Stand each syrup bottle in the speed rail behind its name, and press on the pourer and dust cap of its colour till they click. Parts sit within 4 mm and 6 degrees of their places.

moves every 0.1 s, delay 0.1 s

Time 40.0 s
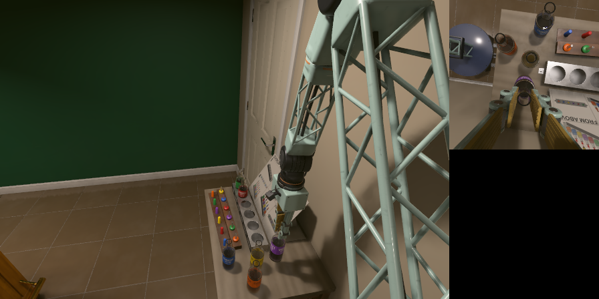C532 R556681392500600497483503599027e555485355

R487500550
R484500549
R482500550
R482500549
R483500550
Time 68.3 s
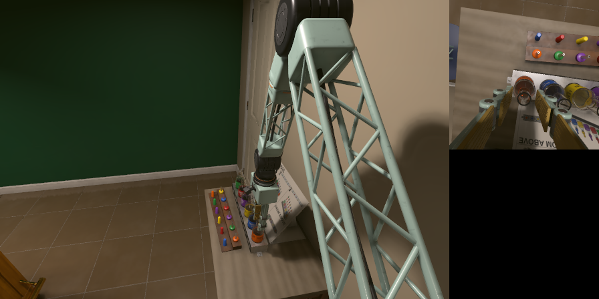C532 R540698415500600499483501599050e542503373

R489499499
R476499498
R464504498
R459512500
R460522504501500500500
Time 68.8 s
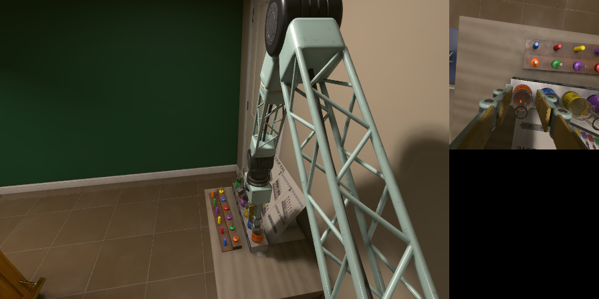C532 R531698414500600499483501599050e536504373

R465528506
R475525507
R483518505
R491508503
hold
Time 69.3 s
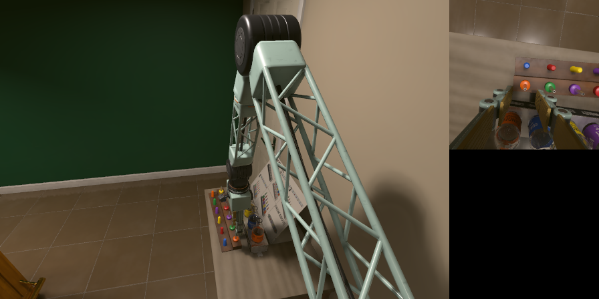C532 R515709416501600499483501599050e522514378

R501500500
hold
hold
hold
R500514500
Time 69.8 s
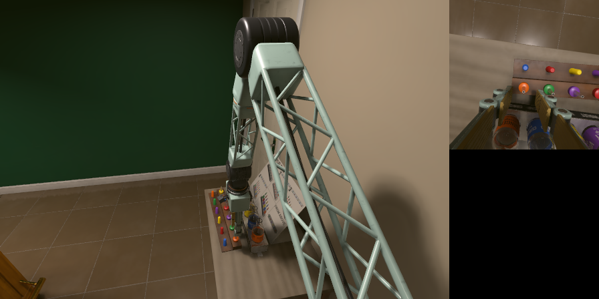C532 R514711417500600500483500599050e522515379

R500528499
R500536500
R500533499
R500524499
R500515500501500500460
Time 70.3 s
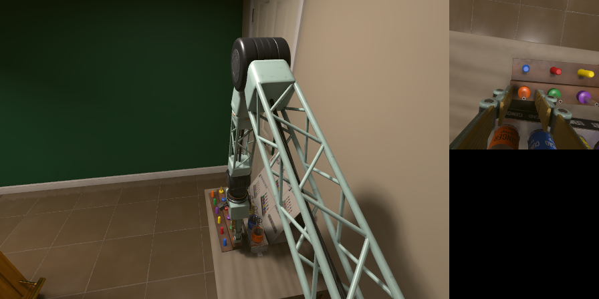C532 R514724417500600499483501599050e520526386

R500506500501500500460
R500502500501500500460
R500501500
R500500500500500500462
hold
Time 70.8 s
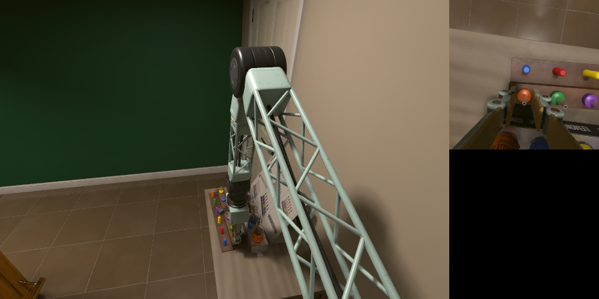C532 R514728416500600500483500599027e520530388

hold
hold
hold
R500488500
R500474500
R502460499
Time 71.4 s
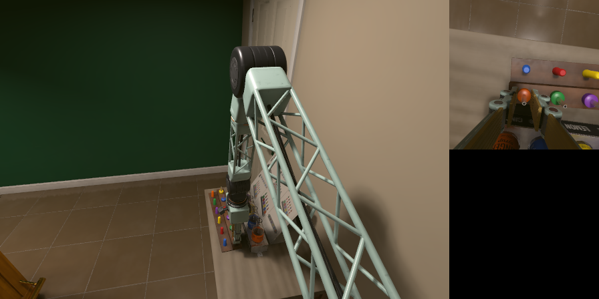C532 R514728416500600500483500599027e520528387

R504455499
R508452499
R514452499
R521456499
R526458498
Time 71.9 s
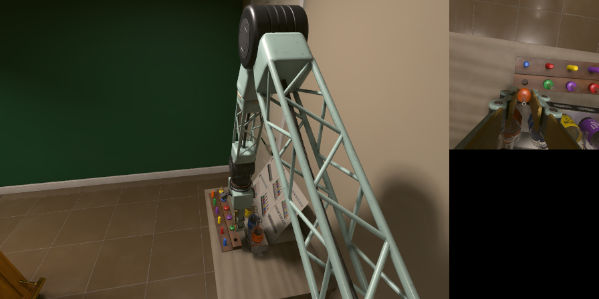C532 R517703416500600501483499599027e525508374

R531461498
R533464497
R533468497
R530474497
R521490499499500499500
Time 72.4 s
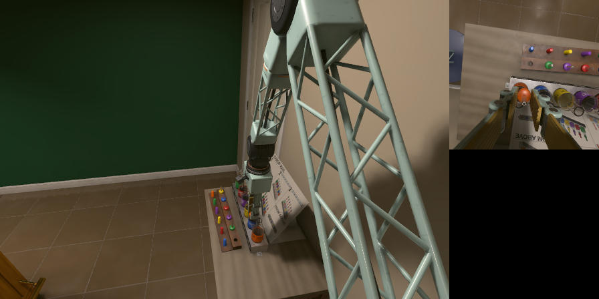C532 R531683415499600501483499599027e539492362

R513505500
R505508501
hold
hold
hold
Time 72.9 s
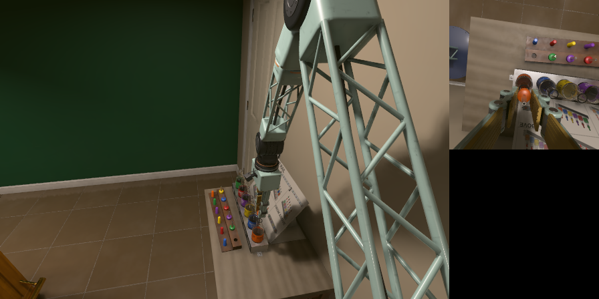C532 R540680415500600500483500599027e543491362

hold
hold
R501507499
R501514499
R500516500
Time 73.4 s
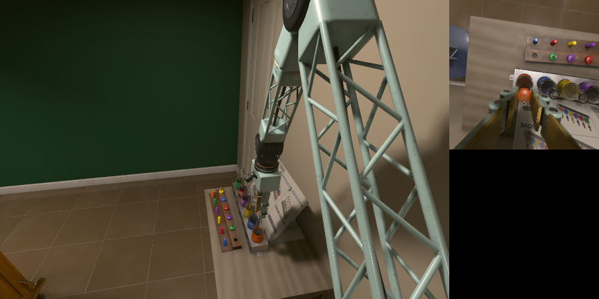C532 R540681415500600500483500599027e543491362

R500514500
R500514500
R500515500
R500513500
R500509500
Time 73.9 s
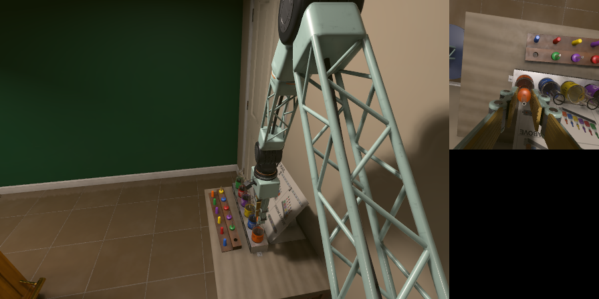C532 R540690414500600500483500599027e543497368

R500508500
hold
hold
hold
hold
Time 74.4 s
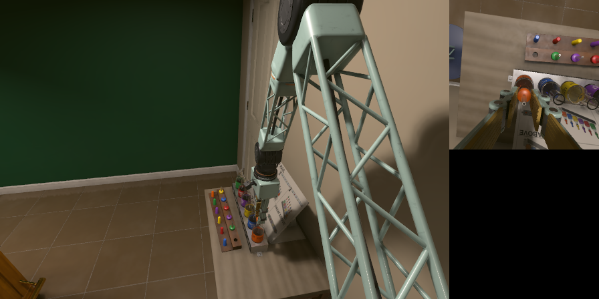C532 R540690415500600500483500599027e543498368

R500504500500500500523
R500501500
R500500500
hold
hold
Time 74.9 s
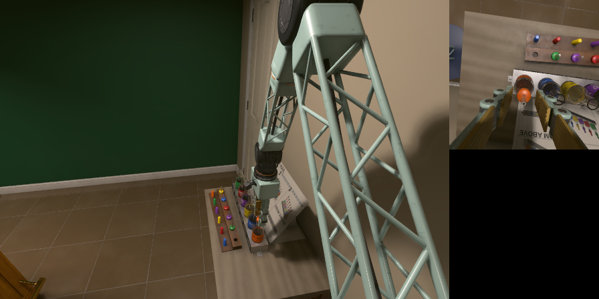C532 R540690415500600500483500599050e543498368

hold
hold
hold
R487499499
R474499499
R463505506
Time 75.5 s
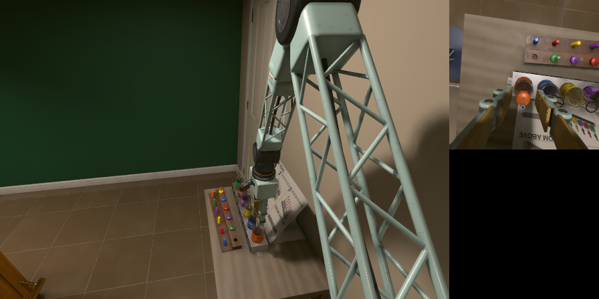C532 R536690414500600500483500599050e541497368

R460514514
R463524523
R469529529
R474532530
R476532529
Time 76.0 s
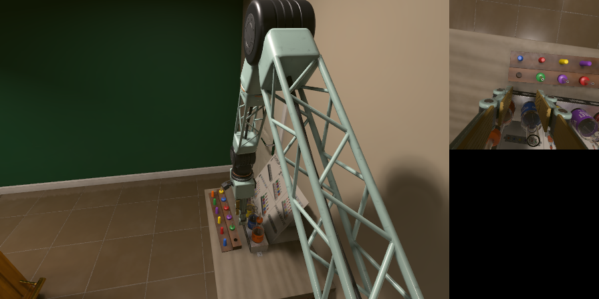C532 R517701425501600499483502599050e527508374

R481525523
R487517517
R494508509
hold
hold
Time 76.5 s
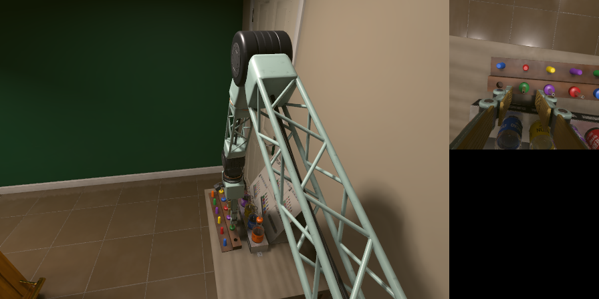C532 R509711434501600499483502599050e520521382

hold
R500510500
R501520499
R501528499
R501529499
